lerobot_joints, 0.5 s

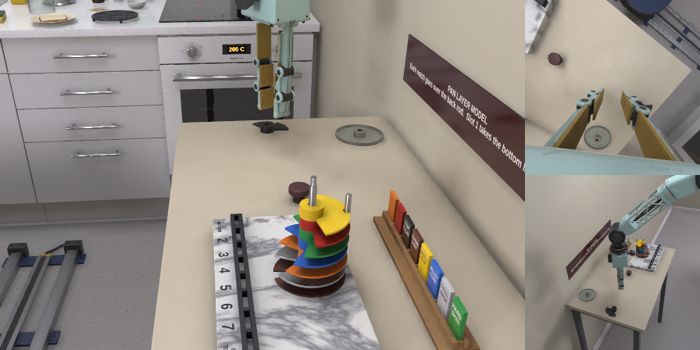R joints -17 43 90 -1 48 -12, 839 247 995, 0 -2 -100, -50 86 -1, 46. Torso joints 145. Base. Camera 779 -788 1377, 3 88 -47, 100 -4 0
{"j1.pos": -17.4, "j2.pos": 42.6, "j3.pos": 90.2, "j4.pos": -1.3, "j5.pos": 47.5, "j6.pos": -11.9, "grip.pos": 26, "t1.pos": 144.7, "forward.pos": 0.0, "left.pos": 0.0, "turn_left.pos": 0.0}

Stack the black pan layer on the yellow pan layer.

{"j1.pos": -23.9, "j2.pos": 46.7, "j3.pos": 86.8, "j4.pos": 0.0, "j5.pos": 46.3, "j6.pos": -18.2, "grip.pos": 26, "t1.pos": 144.7, "forward.pos": 0.1, "left.pos": -0.1, "turn_left.pos": 0.0}
